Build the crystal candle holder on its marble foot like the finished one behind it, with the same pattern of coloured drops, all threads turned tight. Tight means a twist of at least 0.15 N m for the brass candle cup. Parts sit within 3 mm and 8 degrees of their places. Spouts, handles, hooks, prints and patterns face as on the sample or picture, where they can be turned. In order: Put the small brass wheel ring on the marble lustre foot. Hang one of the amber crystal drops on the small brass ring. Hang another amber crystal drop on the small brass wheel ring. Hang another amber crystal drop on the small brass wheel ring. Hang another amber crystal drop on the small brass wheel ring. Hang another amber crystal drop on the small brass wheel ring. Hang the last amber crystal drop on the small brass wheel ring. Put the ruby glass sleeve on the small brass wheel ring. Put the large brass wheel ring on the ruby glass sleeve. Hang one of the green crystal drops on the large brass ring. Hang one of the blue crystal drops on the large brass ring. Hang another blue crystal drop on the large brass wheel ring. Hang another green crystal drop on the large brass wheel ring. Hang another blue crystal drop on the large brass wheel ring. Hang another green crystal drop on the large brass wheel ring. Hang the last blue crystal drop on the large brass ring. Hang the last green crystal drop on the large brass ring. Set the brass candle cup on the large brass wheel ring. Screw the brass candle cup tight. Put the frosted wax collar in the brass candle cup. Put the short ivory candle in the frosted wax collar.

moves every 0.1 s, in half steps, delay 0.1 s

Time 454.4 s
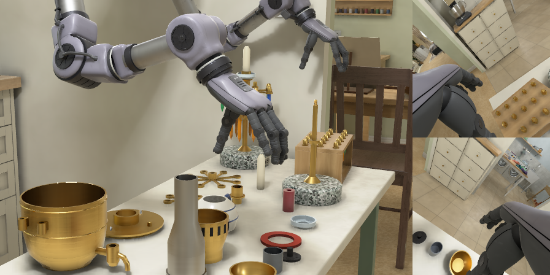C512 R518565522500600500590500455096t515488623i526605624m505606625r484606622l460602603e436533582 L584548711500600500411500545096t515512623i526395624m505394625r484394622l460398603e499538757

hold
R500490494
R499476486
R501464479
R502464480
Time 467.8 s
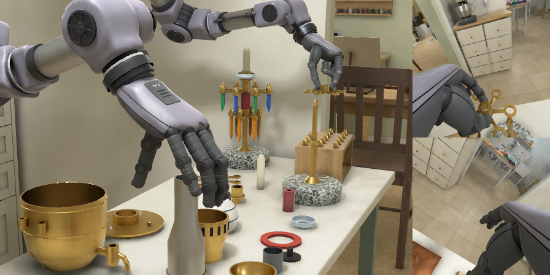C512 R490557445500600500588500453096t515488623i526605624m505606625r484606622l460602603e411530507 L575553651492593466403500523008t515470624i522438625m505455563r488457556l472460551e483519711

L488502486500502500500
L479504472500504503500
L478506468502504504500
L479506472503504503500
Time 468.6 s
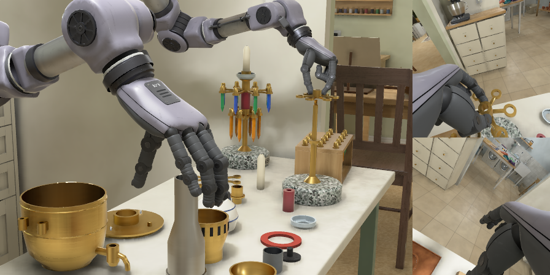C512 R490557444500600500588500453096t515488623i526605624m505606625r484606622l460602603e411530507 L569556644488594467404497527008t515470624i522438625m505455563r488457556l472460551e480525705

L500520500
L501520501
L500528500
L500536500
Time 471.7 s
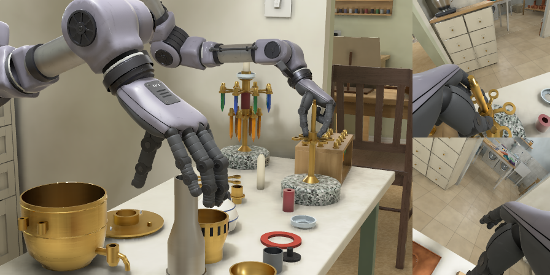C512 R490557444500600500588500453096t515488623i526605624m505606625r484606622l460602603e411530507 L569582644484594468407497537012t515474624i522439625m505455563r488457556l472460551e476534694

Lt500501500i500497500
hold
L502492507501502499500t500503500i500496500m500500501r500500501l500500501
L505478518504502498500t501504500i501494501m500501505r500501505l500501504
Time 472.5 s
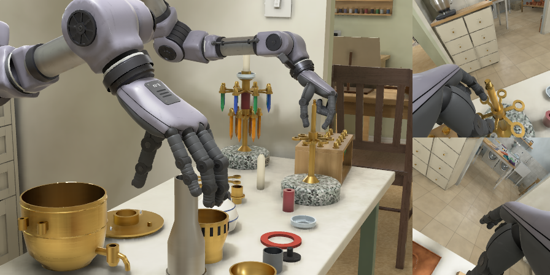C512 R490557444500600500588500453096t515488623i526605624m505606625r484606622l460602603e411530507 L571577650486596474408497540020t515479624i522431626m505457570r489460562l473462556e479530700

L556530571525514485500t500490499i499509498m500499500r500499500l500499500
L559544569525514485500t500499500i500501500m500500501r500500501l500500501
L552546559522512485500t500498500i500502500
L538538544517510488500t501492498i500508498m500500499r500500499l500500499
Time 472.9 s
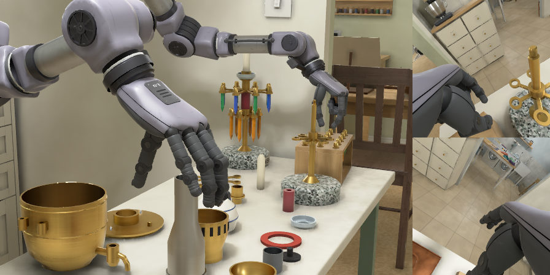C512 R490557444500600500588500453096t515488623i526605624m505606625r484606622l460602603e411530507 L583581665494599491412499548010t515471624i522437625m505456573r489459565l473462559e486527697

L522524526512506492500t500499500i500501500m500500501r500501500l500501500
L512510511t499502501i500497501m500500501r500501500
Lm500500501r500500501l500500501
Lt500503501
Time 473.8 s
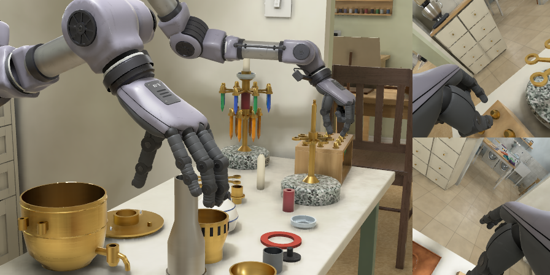C512 R491557444500600500588500453096t515488623i526605624m505606625r484606622l460602603e411530507 L589587672500600500415500552012t515473625i522435626m505456574r489460566l473462560e489528693

L501538499t500493500i500505500
L500532500i500506500
L500518500t500494500i500506500
L500506500t500494500i500506500
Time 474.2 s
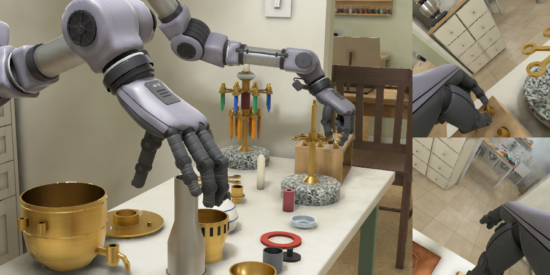C512 R491557444500600500588500453096t515488623i526605624m505606625r484606622l460602603e411530507 L589594672500600500415500552004t515467625i522439626m505456574r489460566l473462560e490529689

Lt500494500i500506500
Lt500496498i499504498
L500498500t501491496i499509496m500500498r500500498l500500498
L500484500t502485494i499514493m500500497r500500497
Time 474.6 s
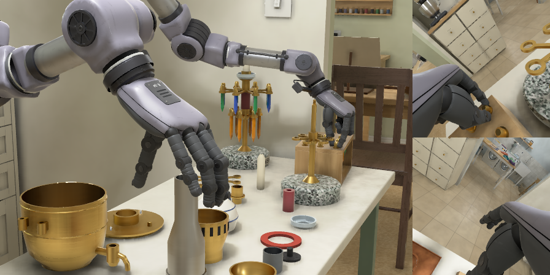C512 R491557444500600500588500453096t515488623i526605624m505606625r484606622l460602603e411530507 L589595672500600500415500552000t515465625i521442627m505456574r489460566l473462560e490529689

L500462500i499514494m500500497l500500497
L501434501499504499500m500500497r500500497
L500410500500508500500m500500497r500500497l500500498
L499398499500518500500t505486496m500500497l500500498
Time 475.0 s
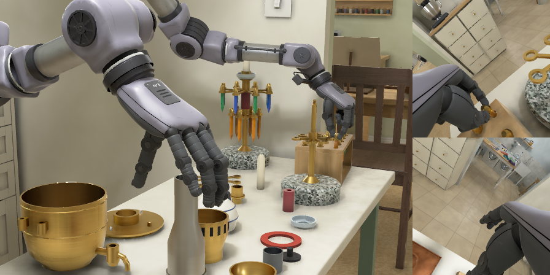C512 R490557444500600500588500453096t515488623i526605624m505606625r484606622l460602603e411530507 L589587672500600500415500553000t513464624i521443625m505456571r489460563l473462557e489527693

L494402495499528501500m500500497r500500497l500500498
L481414488499532501500
L465426476499530501500t504486495m500500497r500499497l500499498
L445448462499530501500
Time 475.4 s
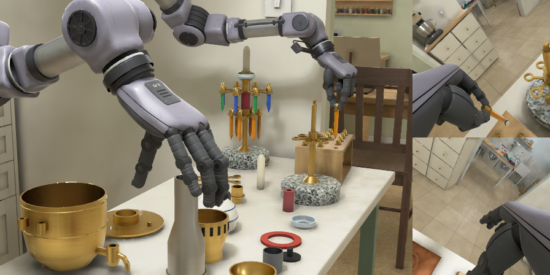C512 R491557444500600500588500453096t515488623i526605624m505606625r484606622l460602603e411530507 L587567670500600500426500567000t514464624i521443625m505456567r489460559l473462554e491519704

L430466452499532501500m500500497r500499498l500499498
L421484444499534501500
L417494437499536501500
L429498429499534501500m500499498r500499499l500499499
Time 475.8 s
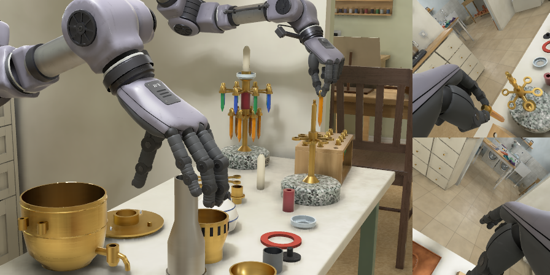C512 R491557445500600500588500453096t515488623i526605624m505606625r484606622l460602603e411530507 L573559661500600501443500582000t514463624i521443625m505456564r488459557l473461552e486513713

L446500420499532501500
L471500413499530501500
L488502413499530501500
L506500429500524500500
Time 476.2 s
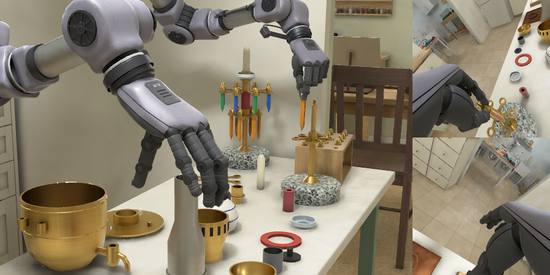C512 R490557445500600500588500453096t515488623i526605624m505606625r484606622l460602603e411530507 L561559645500600500464500593000t514463624i521443625m505455562r488458556l472460551e484522706

L512500449500518500500
L508498474
L503500491t505486495r500499500
hold
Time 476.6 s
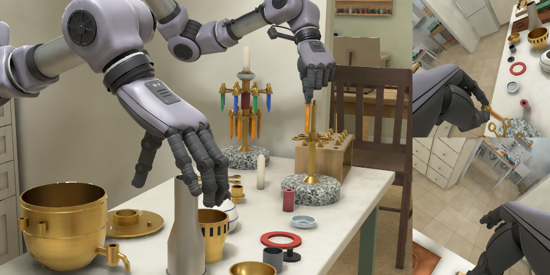C512 R491557444500600500588500453096t515488623i526605624m505606625r484606622l460602603e411530507 L563558633500600500477500597000t514463624i521443625m505455562r488458556l472460551e488530690

hold
L502510504
L503524506
L502532504
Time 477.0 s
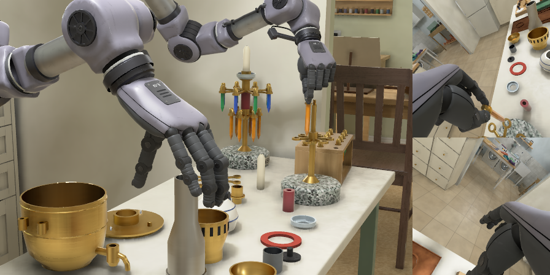C512 R491557444500600500588500453096t515488623i526605624m505606625r484606622l460602603e411530507 L563559634500600500476500597000t514463624i521443625m505455562r488457556l472460551e488530690

L500534500
L500544500
L499558501
L499564501
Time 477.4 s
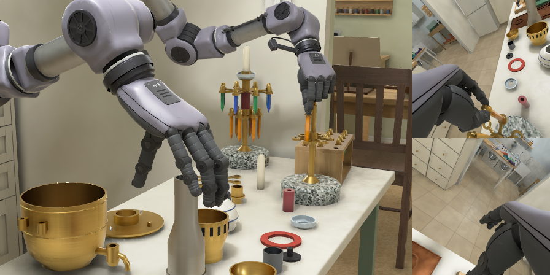C512 R491557444500600500588500453096t515488623i526605624m505606625r484606622l460602603e411530507 L563567634500600500476500597000t514463624i521443625m505455562r488457556l472460551e486532688

L496562502
L497546500
L497532503501502499500
L497514503501508499500
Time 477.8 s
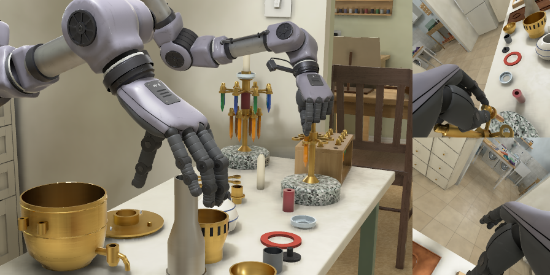C512 R490557444500600500588500453096t515488623i526605624m505606625r484606622l460602603e411530507 L562580634500600500476500597000t514463624i521443625m505455562r488457556l472460551e483535684

L494506503500512500500
L499500501500510500500
hold
hold
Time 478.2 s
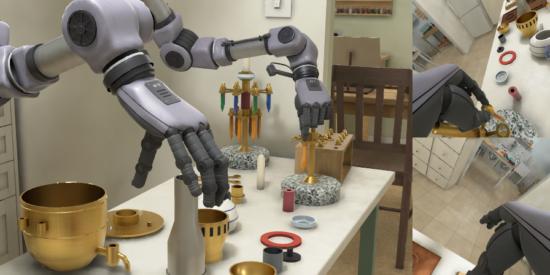C512 R491557444500600500588500453096t515488623i526605624m505606625r484606622l460602603e411530507 L562582635500600500483500599000t514463624i521443625m505455562r488457556l472460551e484535684

hold
Lt504489497i499511496
Lt501496499i499504499
Lt500501500i500499500
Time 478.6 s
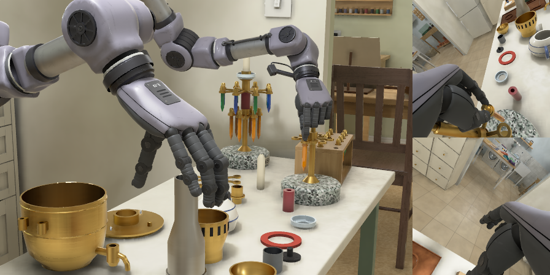C512 R491557444500600500588500453096t515488623i526605624m505606625r484606622l460602603e411530507 L562582635500600500483500599000t515464624i521443625m505455562r488457556l472460551e484535684

hold
Lt500501500i500499500
hold
Lt500503500i500497500
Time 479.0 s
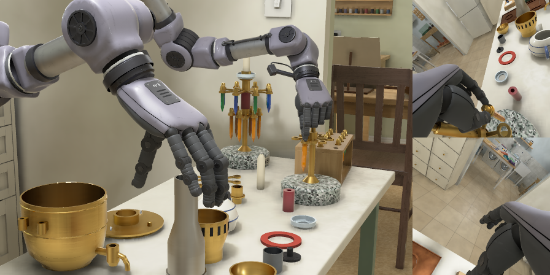C512 R491557444500600500588500453096t515488623i526605624m505606625r484606622l460602603e411530507 L562582635500600500483500599003t514466624i522441626m505455562r488457556l472460551e484535684

hold
Lm500500501
Lm500501505r500502504l500501504
L500498500t501501500m500502507r500501505l501502505
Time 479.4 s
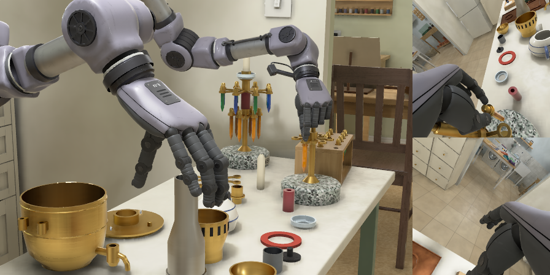C512 R491557444500600500588500453096t515488623i526605624m505606625r484606622l460602603e411530507 L562582635500600500483500599006t514468624i522438626m505455563r488457556l472460551e484535684

L500484500t501504500i501496500m500501508r500501505l501502506
L499466501m500500506r500501505l500501504
L500440503m500500505r500501504l500500503
L499422504i500499500m500500503r500502504
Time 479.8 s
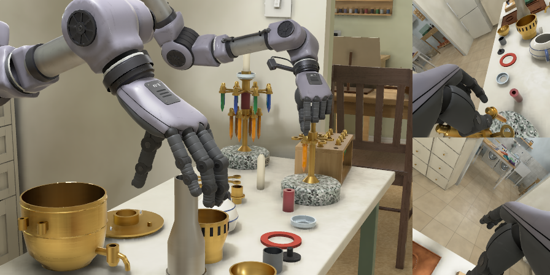C512 R491557444500600500588500453096t515488623i526605624m505606625r484606622l460602603e411530507 L562577635500600500483500599011t515472624i522435626m505457572r489459563l473462558e484534685

L496412513t500501500l500500501
L492424523
L489452536499500501500
L489482547
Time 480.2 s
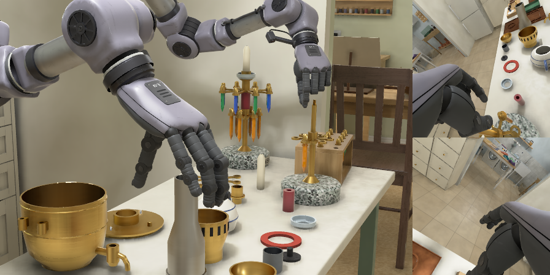C512 R491557444500600500588500453096t515488623i526605624m505606625r484606622l460602603e411530507 L561560639501600501483500599012t515473624i522434626m505457574r489460566l473462559e487528695

L497514565
L507538578500498500500
L516554583500492500500
L520560581500482500500
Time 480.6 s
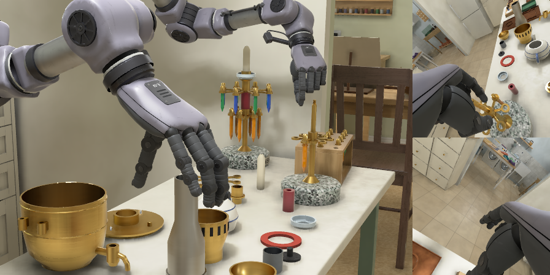C512 R491557445500600500588500453096t515488623i526605624m505606625r484606622l460602603e411530507 L561564653500600500482500598012t515473624i522434626m505457574r489460566l473462559e486518709

L526564581500472500500
L525562575500468500500
L524564574500466500500
L522560564501470499500
